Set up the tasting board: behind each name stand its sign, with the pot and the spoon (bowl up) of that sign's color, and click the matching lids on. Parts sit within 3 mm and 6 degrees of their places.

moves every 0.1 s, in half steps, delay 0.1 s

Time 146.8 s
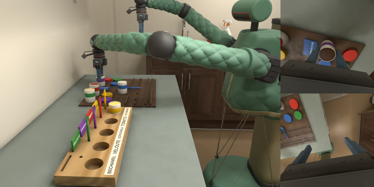C520 R502536650500600500506500600110e590499739 L440595582500600500506500600049e526531488

L503482494e496502514
L505468485e501492504
L509452471e505488493
L512434453e511484480
L514422439e517480468
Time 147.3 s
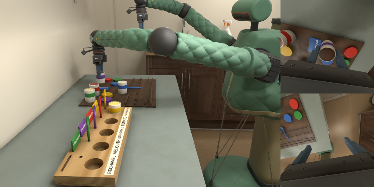C520 R502536650500600500506500600110e590499739 L441588578500600500506500600049e528527485

L515420430e520478463
L516424426e521480461
L520436416e524486453
L521452410e525494447
L520468402e528502442
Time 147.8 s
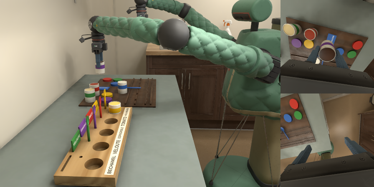C520 R502536650500600500506500600110e590499739 L446568555500600500506500600049e538519467

L521478398e528508440
L523488392e533514434
L523488392e535514437
L523488392e534514441
L523488394e536516443
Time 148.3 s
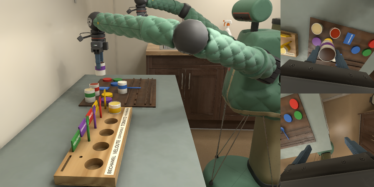C520 R502536650500600500506500600110e590499739 L452565527500600500506500600049e550520446

L523490392e538518443
L525490395e537518447
L525488395e539516450
L523488396e536516455
L523488392e535520457
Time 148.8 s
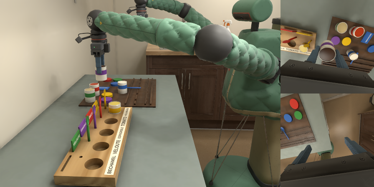C520 R502536650500600500506500600110e590499739 L458563497500600500506500600049e564523428

L523488394e537518459
L523488396e536516463
L523488396e536516465
L525490395e533518469
L525488397e533518471
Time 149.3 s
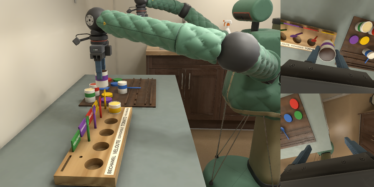C520 R502536650500600500506500600110e590499739 L463561471500600500506500600049e575527417

L523486396e533518473
L523486398e528512478
L523490396
L524492401
L520508412
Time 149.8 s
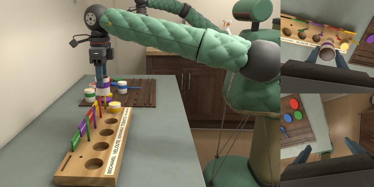C520 R502536650500600500506500600110e590499739 L470559439500600500506500600049e589533406

L515526432
L511552457e512518490
L507574479
L506582491
L504582499
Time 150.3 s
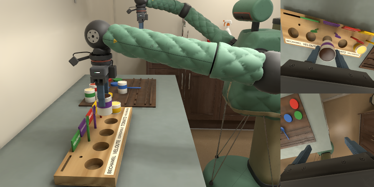C520 R502536650500600500506500600110e590499739 L472573427500600500506500600049e594538402

L502564502
L502542502
L504522503
L504504503
hold
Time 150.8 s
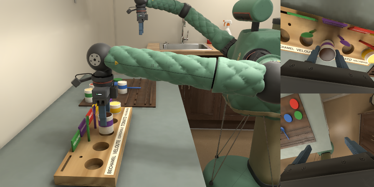C520 R502536650500600500506500600110e590499739 L472588427500600500506500600049e596544401

L502496502
hold
hold
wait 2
L503492505
L503492507e487490508
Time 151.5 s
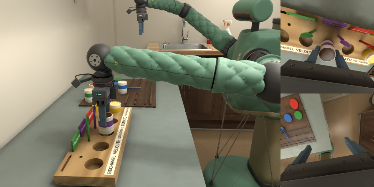C520 R502536650500600500506500600110e590499739 L472588427500600500506500600049e596544401

hold
hold
hold
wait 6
L502498502
L502504502
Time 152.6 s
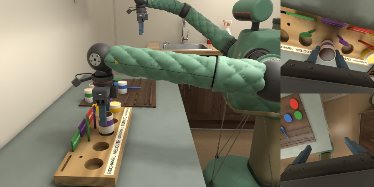C520 R502536650500600500506500600110e590499739 L472587428500600500506500600049e596543401

L502508502
L502510500
L502512500
L502516502
L504516503
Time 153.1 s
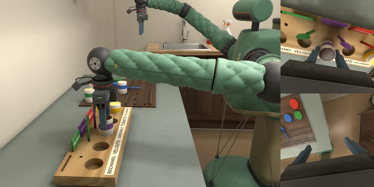C520 R502536650500600500506500600110e590499739 L472591427500600500506500600049e596545400

L504512503
L502506502
L502502500500500500515
hold
hold
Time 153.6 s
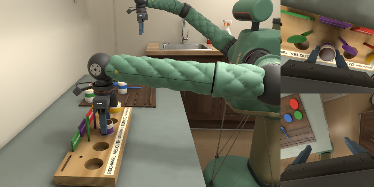C520 R502536650500600500506500600110e590499739 L472595428500600500506500600055e596546400

L502496502
L502496502
L502488502
L504478503
L504458503500504498500
L504440503501508496500e477478515
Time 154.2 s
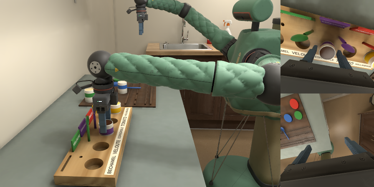C520 R502536650500600500506500600110e590499739 L472591428501600500507500600064e596545401

L502422511499516494500e468468521
L500416522497522491514e461466526
L495428542498524489500e452466533
L491444565498528489500e441466539
L488466585496530489500e436470544
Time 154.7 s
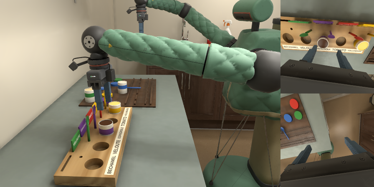C520 R502536650500600500506500600110e590499739 L471574434507600498524500597076e590538405

L483478603496530489500e429470551
L483486607496528489500e426474555
L484486609494528489500e426476559
L485486607494528489500e427478563
L483484607493530491500e426478567
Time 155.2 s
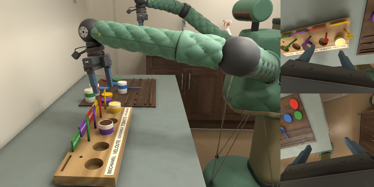C520 R502536650500600500506500600110e590499739 L466569464517598489552500585078e572529419

L482486609493530491500e429460578
L483486607493530491500e432452584
L483484607493528491500e433462586
L481484606491528492500e434460593
L481486604491528492500e439454600
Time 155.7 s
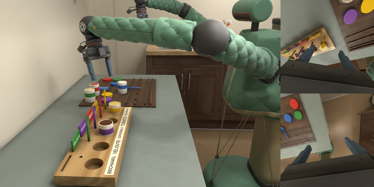C520 R502536650500600500506500600110e590499739 L460566493521595477574500567078e557517439

L480484608491530492500e439464604
L481486606491530494500e439484600
L481492604491530494500e441492602
L482502600491528494500e448482607
L484512597488528496500e456476610
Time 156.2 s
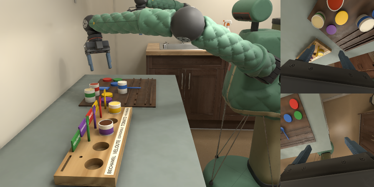C520 R502536650500600500506500600110e590499739 L454564520519591464589500547078e546509459

L487528593488530496500e457494602
L490546589488530496500e452518594
L490556588488530498500e453530590
L490558586490530498500e457530588
L491560584490528498500e459534591
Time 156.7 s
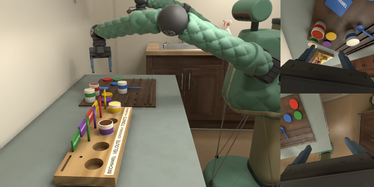C520 R502536650500600500506500600110e590499739 L450576546510586449598500520078e536507483

L491556582490528500500e461536591
L491560582490528500500e463542591
L490554575490526500500e468540586
L492546562492522501500e474538573
L497536542496514501500e481532556
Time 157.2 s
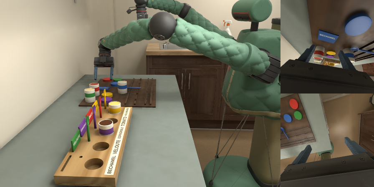C520 R502536650500600500506500600110e590499739 L447593569496579439600500493078e528514507

L499522520498508502500e486528534
L501508506
L502502498
hold
hold
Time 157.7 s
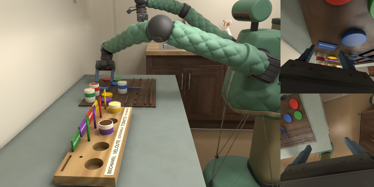C520 R502536650500600500506500600110e590499739 L447597572493579439599500489078e527516510

hold
hold
L503498496
L501498494
L501498494
hold
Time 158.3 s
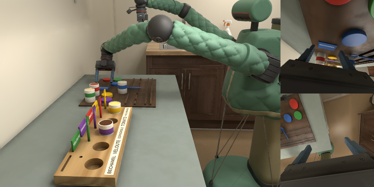C520 R502536650500600500506500600110e590499739 L447597572493579439599500489078e527516510

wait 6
L503498496
L501506492
L500514486
L501518482
L501516482
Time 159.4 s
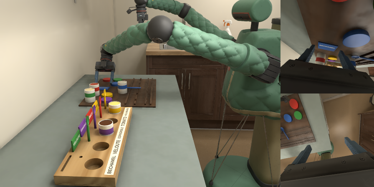C520 R502536650500600500506500600110e590499739 L446599570493579439599500490078e526517509

L500514486
L502508490
L503504492
hold
L501498496
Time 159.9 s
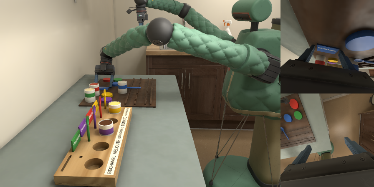C520 R502536650500600500506500600110e590499739 L446603567493579439599500489078e526519506

L500498498500500500460
L502498498500500500460
L502498498500500500460
L502498498500500500490
L503496496500500500490
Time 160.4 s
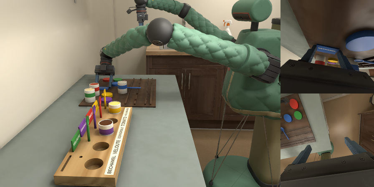C520 R502536650500600500506500600110e590499739 L446603567493579439599500489069e526519506

L503492496500500500490
L501484494502500500500e498502512
L502466488506496501500
L503446480508492499500
L503428468512486498500
L503416458516482499500e512486463
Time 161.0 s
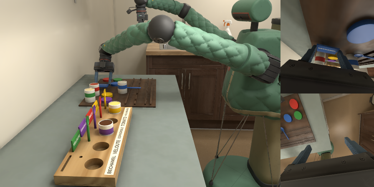C520 R502536650500600500506500600110e590499739 L446596565495581441600500492069e528516503

L502408452520480501500e517478458
L502408448522478502500e518482454
L503420442522478502500e517492448
L505434432520478501500e517500442
L507456420520478503500e519508432
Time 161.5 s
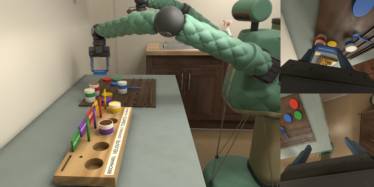C520 R502536650500600500506500600110e590499739 L446572550505591459599500514069e536507483

L507474408520478503500e523516423
L508486400521478505500e526522417
L509492396521478505500e530526416
L509496394519478507500e534528416
L509496394519478507500e538528417
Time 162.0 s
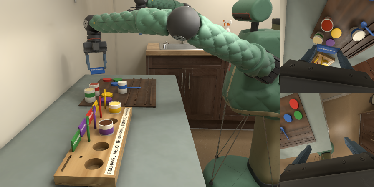C520 R502536650500600500506500600110e590499739 L448567524508597479594500534069e547511456

L509494394519478509500e537530421
L507494394519478509500e543532424
L507494396519480509500e539534431
L507494394518478511500e543534432
L506494398516478513500e544532438
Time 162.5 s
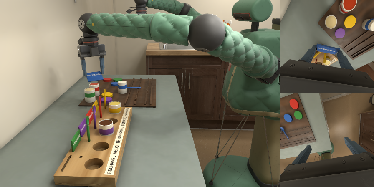C520 R502536650500600500506500600110e590499739 L449566495501600498585500553069e562518433

L506494398516478513500e543532444
L506492398516478513500e545534447
L507492394516478515500e545536448
L505490393516478515500e542534454
L504490397514480514500e541532460
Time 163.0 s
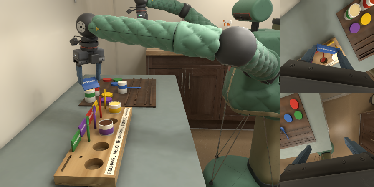C520 R502536650500600500506500600110e590499739 L451565466488598513572500569069e578526415

L504492397514478516500e541532462
L505492393514478516500e545536463
L505490395512478516500e537532470
L505490395511478518500e539528472
L505490395511478520500e537528474
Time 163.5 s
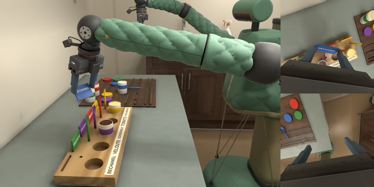C520 R502536649500600500506500600110e590499739 L451564437470593521556500583069e593535404

L503490391511478520500e532528477
L503490393509478518500e527526482
L503490393507478519500e525524484
L505490393507478519500e525524486
L505492395507478521500e527524486
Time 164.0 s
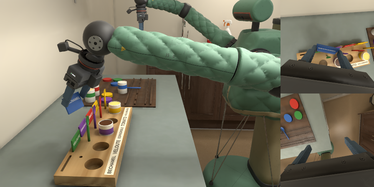C520 R502536650500600500506500600110e590499739 L452562409451585521540500592069e603541398

L505506408507478521500e527528486
L502524423505478521500e522528487
L500552449505478521500e529536486
L499570471503478521500e532538487
L500580486503480521500e530532489
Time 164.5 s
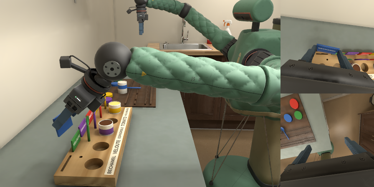C520 R502536650500600500506500600110e590499739 L452568386432572514520500598069e613550393

L501580496503482519500
L500564500502486512500
L502546502501492508500
L501522504
L502506502
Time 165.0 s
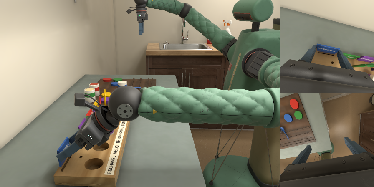C520 R502536650500600500506500600110e590499739 L451588384422562505506500600069e621557390

L502498502
hold
hold
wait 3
L503494507
hold
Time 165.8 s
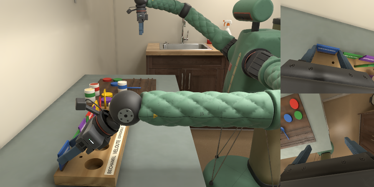C520 R502536650500600500506500600110e590499739 L451589384421562505506500600069e621558390

L503494505
hold
hold
L502498502
L502502502
L502504502
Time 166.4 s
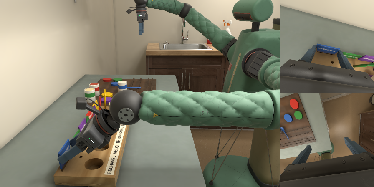C520 R502536650500600500506500600110e590499739 L451589385421562505506500600069e621558390

L504506503
L504508503
L502510502
L502506502
L502502502500498500510
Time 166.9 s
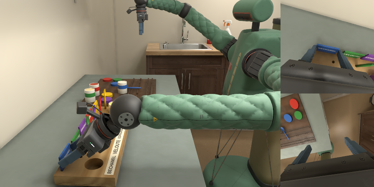C520 R502536650500600500506500600110e590499739 L451593385421562505506500600069e621558390

L504498503500500500509
hold
L502496502
L502494502
L508490501
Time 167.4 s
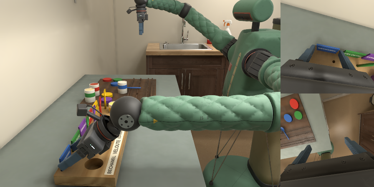C520 R502536650500600500506500600110e590499739 L451594385421562505506500600078e621558390

L514484502
L521472505
L526458512499500496500
L527440523499500492500
L525428536500500488460
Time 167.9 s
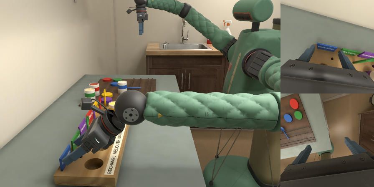C520 R502536650500600500506500600110e590499739 L455589386422563504505500600078e625559389

L520426550499500484460
L516430565497500479460e466464511
L514446577498500477460
L516462588499500480478
L519484598500500478500
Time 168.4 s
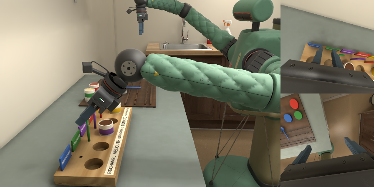C520 R502536650500600500506500600110e590499739 L460571403435576503505500600018e620552391

L520498604500500478500
L521502611500500478500e455466517
L521504611500500478500e454462519
L521500611499500480500
L521504609497500479500
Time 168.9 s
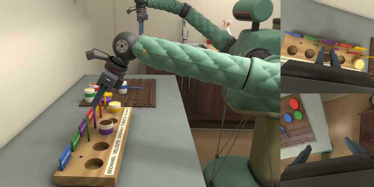C520 R502536650500600500506500600110e590499739 L464571428450586503505500600018e612546394

L519504608498502477500
L519504608500502478500e438458533
L521502609500500478500
L521500607499500480500
L521502609499500480500e432464542
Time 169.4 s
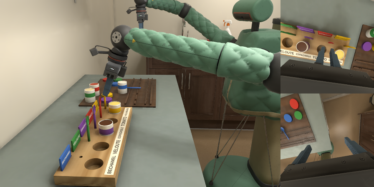C520 R502536650500600500506500600110e590499739 L470573461470595501505501600018e596536402

L521502609500500478500e430460547
L521500607500500478500e429462551
L521502609500500478500e429466553
L521502609499500480500e428468557
L521500609499502480500e425472563
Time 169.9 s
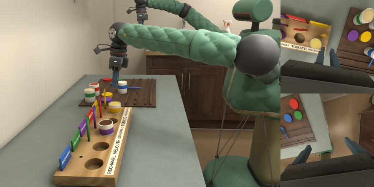C520 R502536650500600500506500600110e590499739 L475574490490600500505501600018e580525415

L521500607500502478500e427474565
L519502606500500478500e428474569
L521502609499500480500e427478573
L521500607499500480500e429484576
L521498609499500480500e428488580
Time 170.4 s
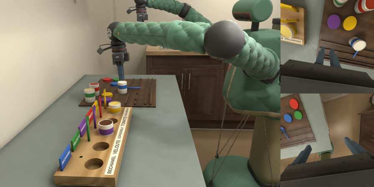C520 R502536650500600500506500600110e590499739 L480576519510599499506501600018e563518432

L521500609500500478500e427492585
L519500606500500478500e431496586
L520502602499500480500e435498587
L519514592499500480500e441508580
L518526578501500480500e446520570
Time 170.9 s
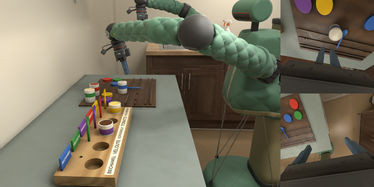C520 R502536650500600500506500600110e590499739 L485577549530595497506501600018e547516453

L514546553501500480500e452534557
L509558530499500482500e458542544
L508560513500500486500e467542529
L506548503499500492500
L505530497501498496500
